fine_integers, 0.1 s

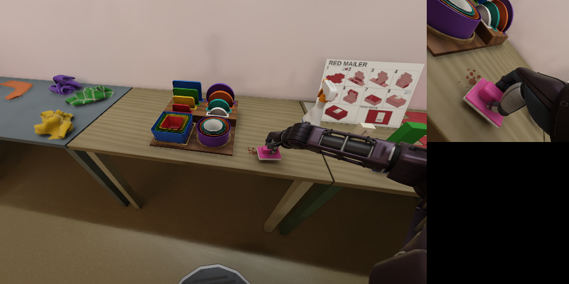R 533 -287 47, 5 0 -100, 100 -4 5, 20, tips 14 20 105, 19 53 106, 3 53 105, -10 52 102, -23 51 92. Base. Head -6 45. Camera 132 -11 519, 70 -7 -71, -11 -99 0
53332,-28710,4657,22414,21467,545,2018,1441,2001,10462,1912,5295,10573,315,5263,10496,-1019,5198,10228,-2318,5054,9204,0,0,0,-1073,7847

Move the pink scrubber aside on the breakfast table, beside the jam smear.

56514,-31416,5327,22435,21438,542,551,1443,5003,9262,1714,3489,9864,360,4545,10169,-1002,4829,10087,-2282,4857,9122,16,0,0,-1080,7843
